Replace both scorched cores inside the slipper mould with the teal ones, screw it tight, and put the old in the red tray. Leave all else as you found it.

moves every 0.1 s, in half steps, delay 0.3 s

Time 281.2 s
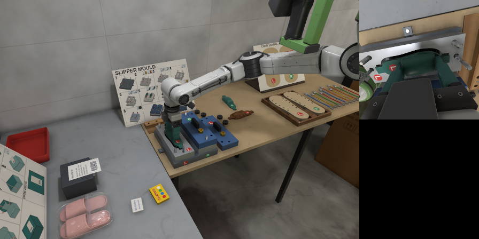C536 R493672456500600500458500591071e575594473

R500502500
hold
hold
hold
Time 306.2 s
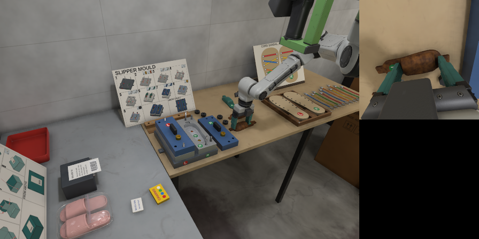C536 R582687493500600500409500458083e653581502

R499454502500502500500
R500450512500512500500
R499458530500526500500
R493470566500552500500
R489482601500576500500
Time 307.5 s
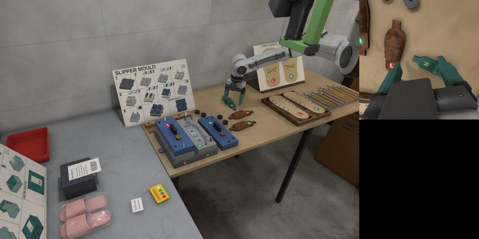C536 R579675535500600499423500563083e650580503

R494500541502530501500
hold
hold
hold
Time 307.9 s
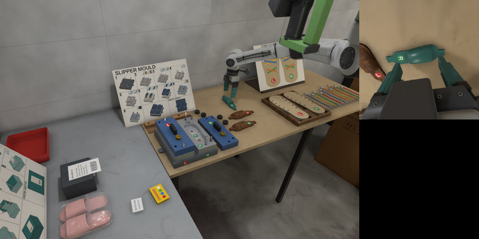C536 R577675559499600499474500597083e635584502

R501514498501500498500
R501532498
R501542498
R503540499
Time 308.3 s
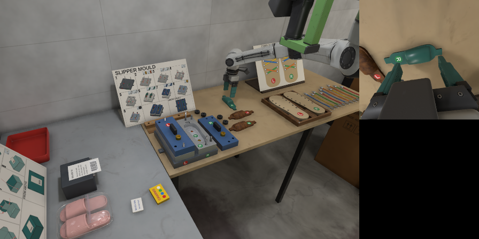C536 R577675559500600500475500597083e633584502

R501536498
R498530499
R500516500
hold
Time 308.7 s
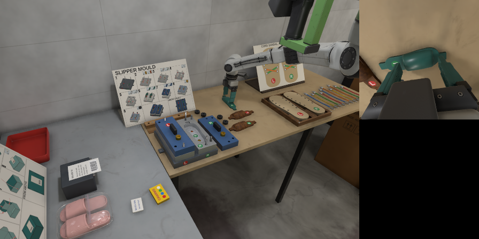C536 R577684559500600500475500597083e630590501

hold
R500500500500500500478
hold
hold
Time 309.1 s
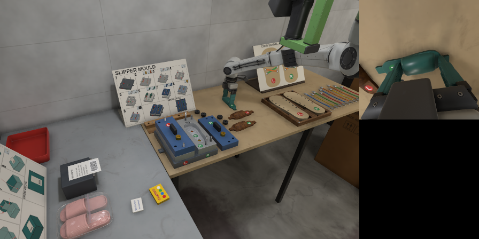C536 R577687559500600500475500597083e629592500

hold
hold
hold
hold
hold
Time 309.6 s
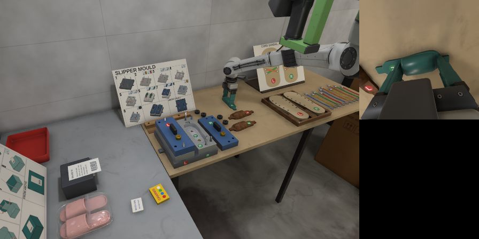C536 R577687559500600500475500597074e628593500

R500498500
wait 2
R499468497
R496436495e530454516
R490404485500498500500e539432521
R478390466500494500500e543426518
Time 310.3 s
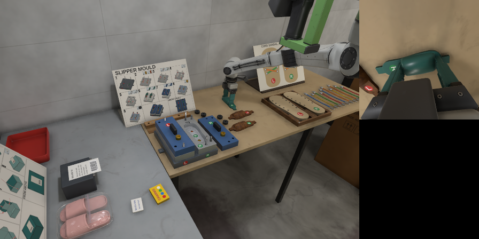C536 R577687559500600500475500597071e628593500

R464392444500494500500e536430514
R453408426498494499500e521440508
R442428410497494501500e503454507
R435444401499494502500e493462503
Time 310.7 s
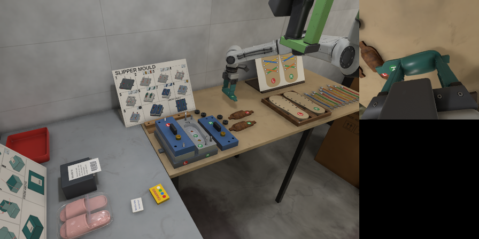C536 R574667554500600501473499596071e637580503

R433462393e480478502
R430472391500496500500e462484501
R429486388498494499500e454494499
R430490391498494499500e446496496
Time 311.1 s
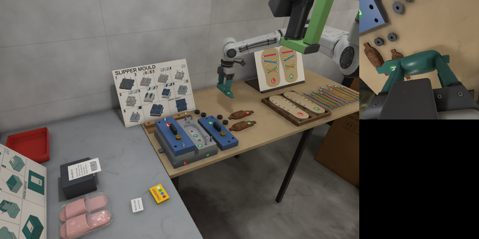C536 R561653534500600501469499595071e639570505

R430496391498494499500e441504493
R430496391499494502500e433502491
R431498389499494502500e427504487
R430498391e422508482
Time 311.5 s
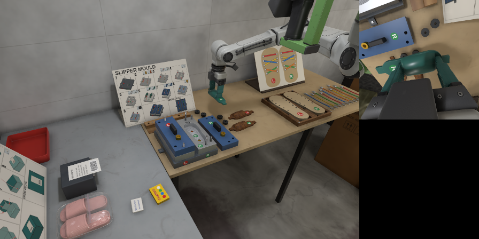C536 R548651514501600500466500594071e630568505

R430498391500496500500e418508477
R433504393500494500500e417514472
R442526405500494500500e423522468
R453552423499496502500
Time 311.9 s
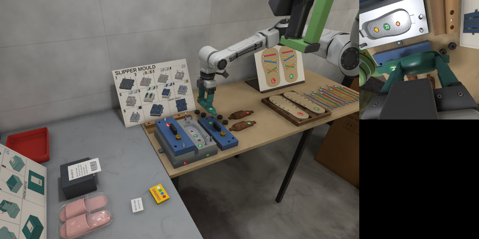C536 R530650488500600500462500593071e614568502

R469570454499496502500
R487570478
R499558495500498500500
R500542500e495522492
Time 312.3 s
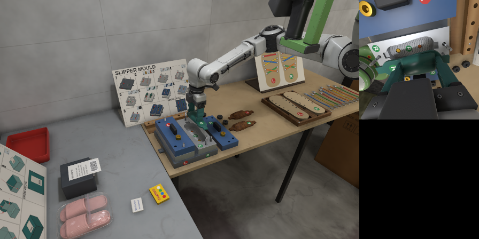C536 R518658469500600500459500591071e598574496

R500520500e498508496
R500504500e498500499
hold
hold
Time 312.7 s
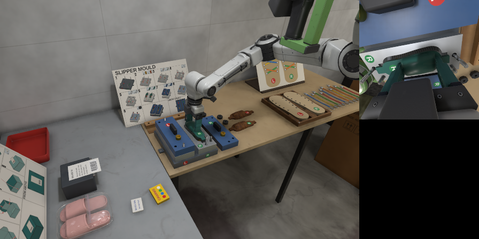C536 R517670468500600500458500591071e595582492

R502498501
R502500501
R501504498
R501508498
R500510500
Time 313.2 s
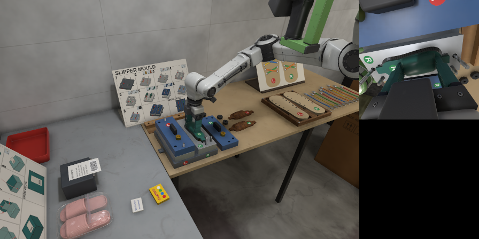C536 R517670468500600500458500591071e594582492

R500510500
R500508500
R500506500
hold
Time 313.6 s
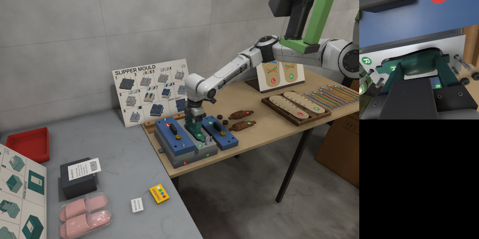C536 R517672468500600500458500591071e594584492

hold
hold
R500498500500500500512
R500500500
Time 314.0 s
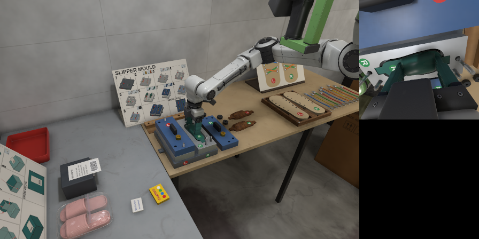C536 R517674468500600500458500591071e594585491

hold
hold
hold
hold
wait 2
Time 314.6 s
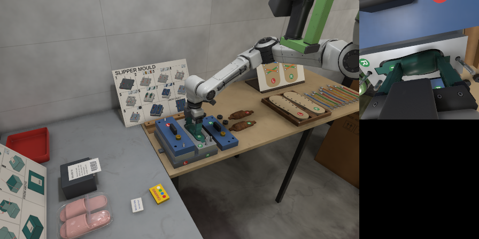C536 R517674468500600500457500591083e594585491

R501478498
R503456499500502500500
R505446503500514500500e511466513
R514448504500532500460e519470516
R541458513500564500460e546486525
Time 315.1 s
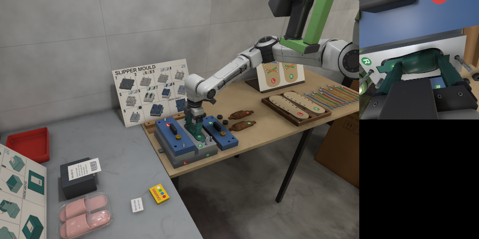C536 R517671468500600500458500591083e594584492

R568472522500590500460e569498532
R581486527500602500500e586508532
R586496528498606499500e591518526
R586510528498608499460e591526519
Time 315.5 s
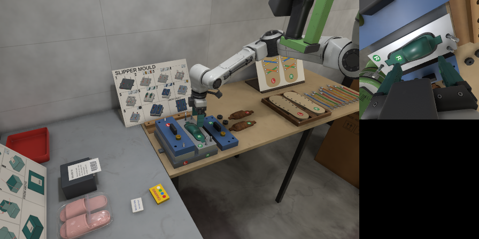C536 R524661470500600500491500600083e600579496

R580522526498606499467e587538510
R559532519500590500500e567544500
R535538511500570500500e541542494
R514526504500540500500
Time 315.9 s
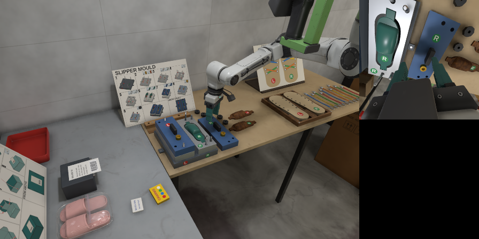C536 R542662475500600500565500576051e619582501

R504510500
hold
hold
hold
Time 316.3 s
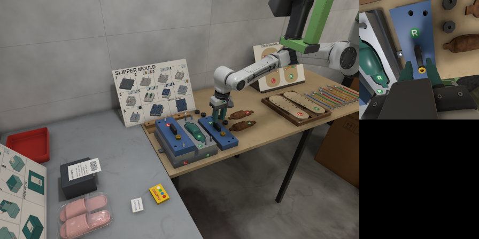C536 R549668478500600500591501542032e630590500

hold
R500514500
R500530500
R498540499
R501542498
R500536500
